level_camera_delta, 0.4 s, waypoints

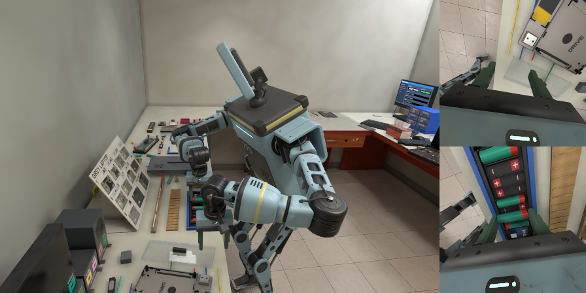R -66 674 1002, 1 100 0, -99 1 -10, 63. L 3 624 660, 1 100 0, -100 1 -9, 70. Base. Camera 1530, 1 39 92, 100 -4 0

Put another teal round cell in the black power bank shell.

R500506500499500500498 L500501500501500500500 B499500500
